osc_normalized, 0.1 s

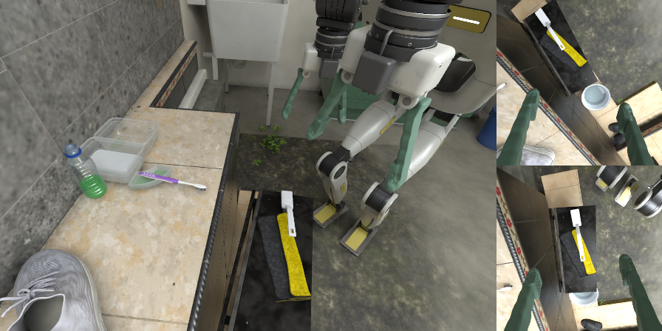R 458 -71 858, 0 1 -100, -70 71 0, 124. L 626 116 955, 0 0 -100, 0 100 0, 124. Camera 933 228 1200, -48 -53 -70, -77 64 3

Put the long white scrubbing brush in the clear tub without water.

[0.000, 0.000, 0.000, -0.007, -0.002, 0.000, -1.00, 0.000, 0.000, 0.000, 0.000, 0.000, 0.000, -1.00]
